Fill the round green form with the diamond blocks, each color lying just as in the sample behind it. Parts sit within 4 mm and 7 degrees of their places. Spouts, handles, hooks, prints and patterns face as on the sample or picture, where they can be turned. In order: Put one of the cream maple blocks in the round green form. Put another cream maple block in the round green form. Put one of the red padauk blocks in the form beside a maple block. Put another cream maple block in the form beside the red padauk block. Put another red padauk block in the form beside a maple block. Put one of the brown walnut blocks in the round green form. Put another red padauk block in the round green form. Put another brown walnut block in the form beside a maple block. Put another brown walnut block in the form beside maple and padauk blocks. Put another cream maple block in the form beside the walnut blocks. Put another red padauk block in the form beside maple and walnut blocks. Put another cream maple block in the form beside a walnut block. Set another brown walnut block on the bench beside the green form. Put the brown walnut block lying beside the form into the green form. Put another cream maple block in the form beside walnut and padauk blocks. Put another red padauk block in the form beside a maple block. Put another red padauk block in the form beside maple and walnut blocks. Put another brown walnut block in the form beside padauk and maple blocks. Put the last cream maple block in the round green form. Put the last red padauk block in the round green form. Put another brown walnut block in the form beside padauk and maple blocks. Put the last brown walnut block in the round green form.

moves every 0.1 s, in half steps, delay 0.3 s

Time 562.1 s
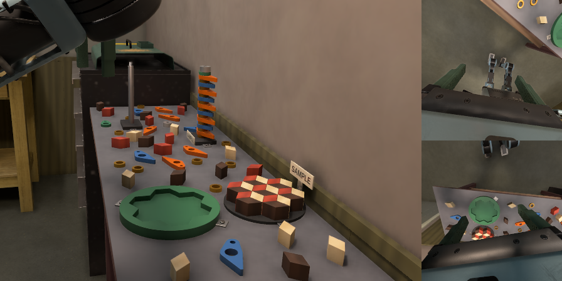C517 R448524440500600501441499581110e471491369 L385520489500600500559500419110e333489541

hold
B504500495
B515500482
B530500464
B543499449
B551498439
B554498435
B552498437
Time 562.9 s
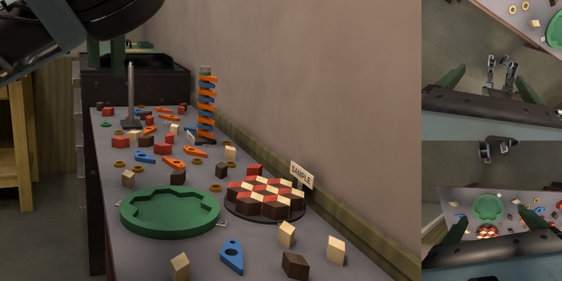C517 R456524437500600501447500585110e474490366 L397520490501600500553500415110e345489545

B545499445
B535499458
B521500474
hold
hold
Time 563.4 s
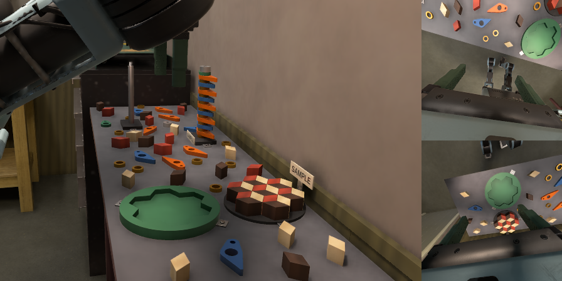C517 R485525426500600501468499595110e484491352 L440520491500600500532500405110e400489556

hold
hold
hold
hold
hold
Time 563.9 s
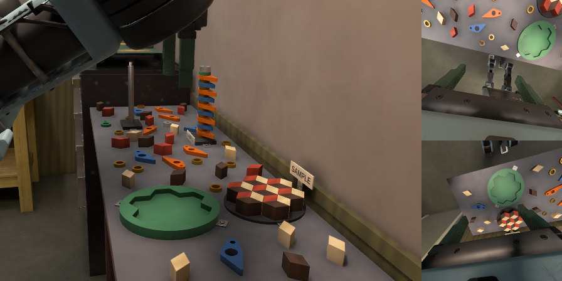C517 R487524423500600501470499596110e486490349 L443520490500600500530500404110e411489556

R513510497500506500460 L499512514500502500460
R532526492500514500460 L500528531500506500460
R552544489500524500460 L501546553500508500460
R568554486500530500460 L501558568500508500460
R576560482500534500462 L500564577500508500464
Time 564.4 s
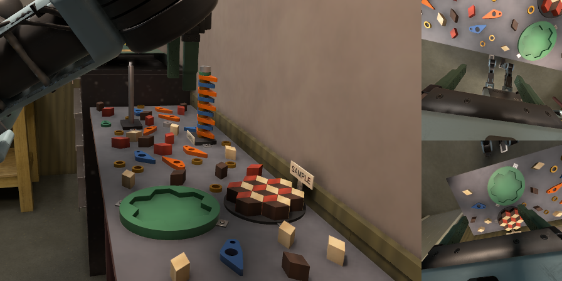C517 R489526423500600501474500596103e486491349 L444522492500600500528500404100e411490557

R576562482500534500500e508528488 L500566580500508500500
R576560482500534500500 L500566580500508500500
R576560482499534498500 L500564577500510500500
R576560482499534498500 L500566577501510502500
R576560482502534499500 L500566577501508502500
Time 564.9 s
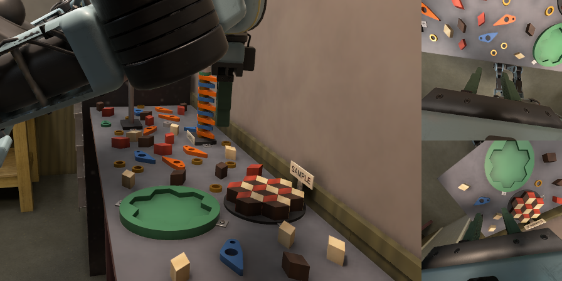C517 R509541419500600501503499600043e489499345 L444538511500600499521499402043e400505569

R576562482502534499500 L502566578502508499500e439540513
R576560482499532498500 L500566580502508499500e438532509
R574560484499534498500 L499566578500508500500
R574560484500534500500 L499566578500508500500
R576562482500534500500 L502564578502510499500
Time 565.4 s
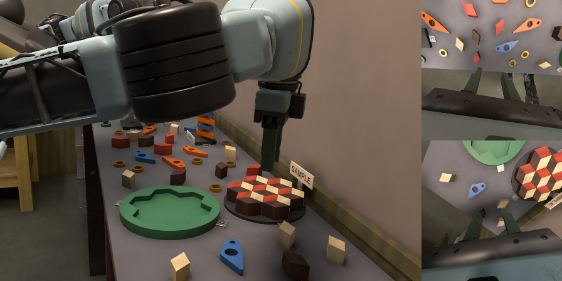C517 R530558414500600501535500594043e492508346 L445556533500600500512500401043e384519575

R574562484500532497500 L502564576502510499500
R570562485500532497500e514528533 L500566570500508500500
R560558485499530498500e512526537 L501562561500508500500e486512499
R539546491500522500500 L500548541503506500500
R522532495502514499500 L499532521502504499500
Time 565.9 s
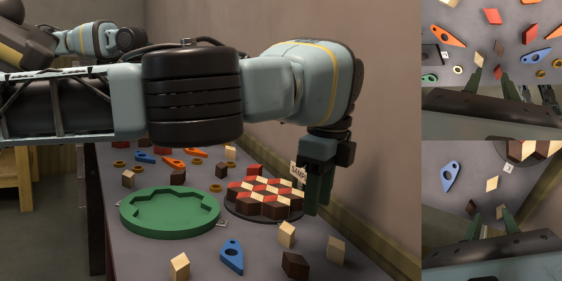C517 R550575409500600500562500578043e496517352 L445575554500600499504499400043e372527575

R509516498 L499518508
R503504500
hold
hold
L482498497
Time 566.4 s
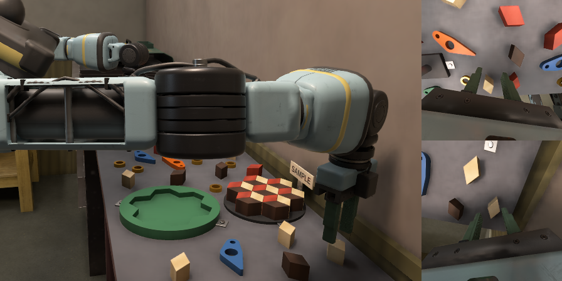C517 R558584407500600501574499568043e498522358 L445584562500600499500499400043e369529575

L463498496500502500500
L452498498
L449500497
L453500496
L465500498
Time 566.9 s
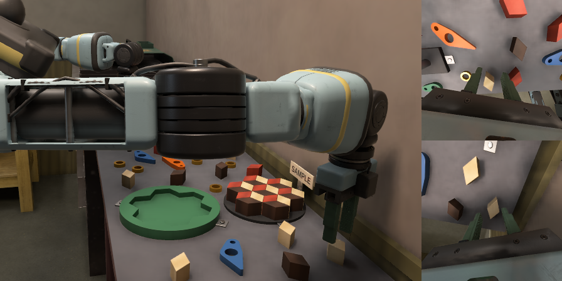C517 R558584407500600501573499568043e498522358 L440584561501600500499500400043e365529574

L482500499
hold
hold
L500512500500498503500
L500524500
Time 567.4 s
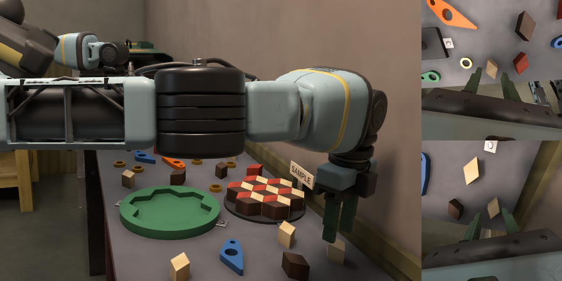C517 R558584407501600501573499568043e498522358 L431584561501600500499500400043e354530572

L500528500
L500524500
L500516500
hold
L500502500
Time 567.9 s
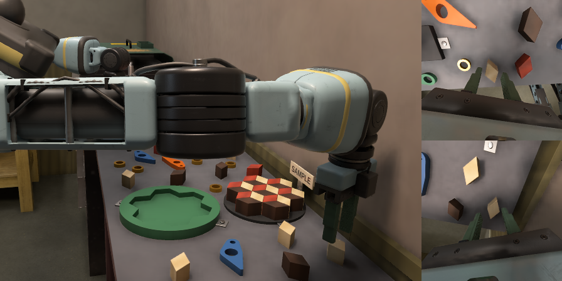C517 R558584407500600501573499568043e498522358 L431589561499600500500500400043e355531572

L500502500500500500480
hold
hold
hold
L500496500
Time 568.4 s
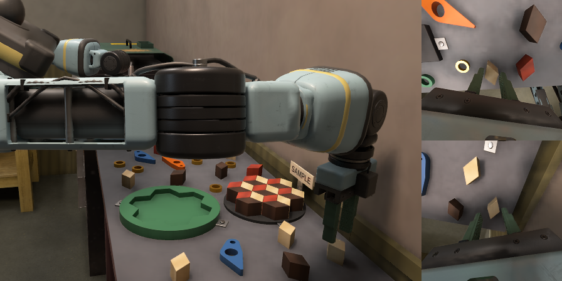C517 R558584407500600501573499568043e498522358 L431590561499600499500499400028e355531572

L500480500
L503462497
L509446485500506500500
L519438469500514500500
L531452452500522500500
L539472437500530500500
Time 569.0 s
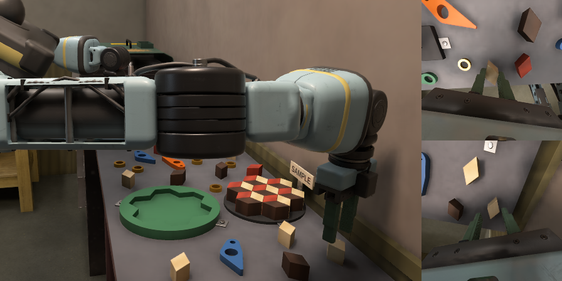C517 R558584407500600501573499568043e498522358 L431586561499600499500499400026e355530572

L542488430500534500500
Re502500499 L543496429500534500500e573486508
L543500429498534501500e576482505
L545500428499536498500
L543502426499536498500
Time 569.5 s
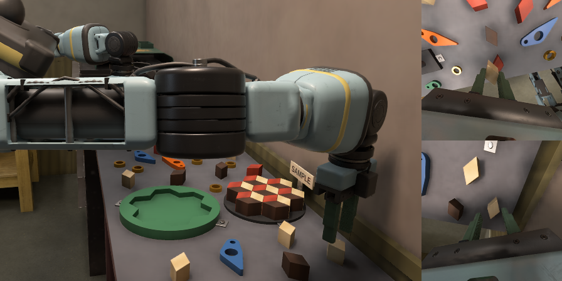C517 R558584407500600501573499568043e498522358 L438576549500600500480500402026e368528575

L543502429500534500500
L543500429498534501500
L545500428498534501500
L545500428499534498500e584486476
L543500429499534498500
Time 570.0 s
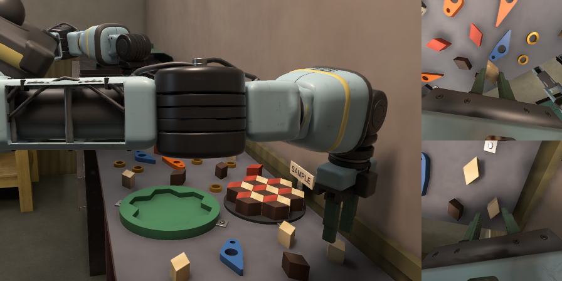C517 R558584407500600501573499568043e498522358 L451576527499600501447500415026e390525574

L543500429499536498500
L542502428500536500500
L545502428500534500500
L543502429499534498500e573492451
L543500429499534498500
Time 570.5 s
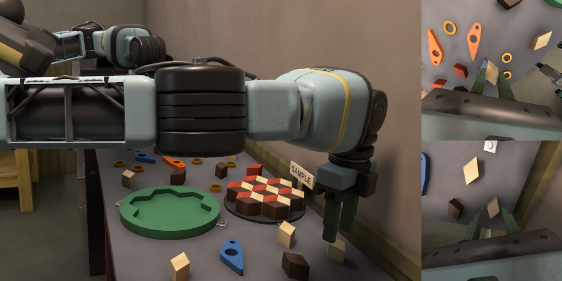C517 R558584407501600501573499568043e498522358 L463576508499600500422499437026e414522567

L543500429499534498500
L543500429500534500500
L543500429500534500500
L545500428499534498500e553498439
L542502428499536498500e551498433
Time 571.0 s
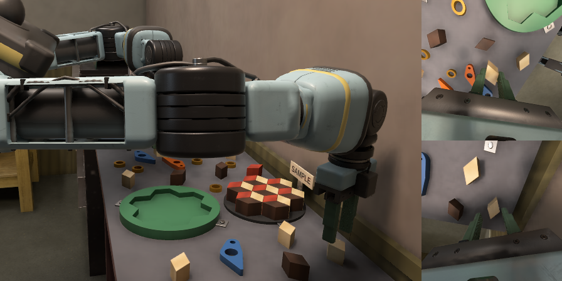C517 R558584407500600501573499568043e498522358 L473576490499600500407499463026e434521553

L542502428500536500500e547498431
R500500500 L543500429500534500500
L543504429499532498500
L541506433499530498500
L531510449499522498500
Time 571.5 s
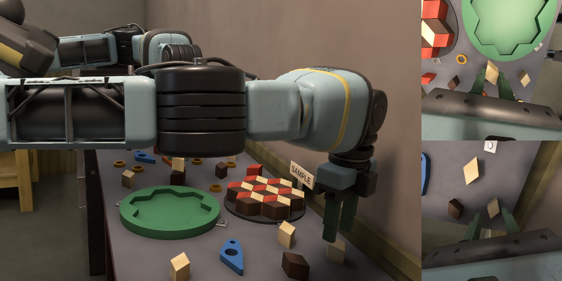C517 R558584407501600501573499568043e498522358 L486576468499600500400499499026e449521535

L519510466499514498500
L509506485
hold
hold
R503506503 L501506502
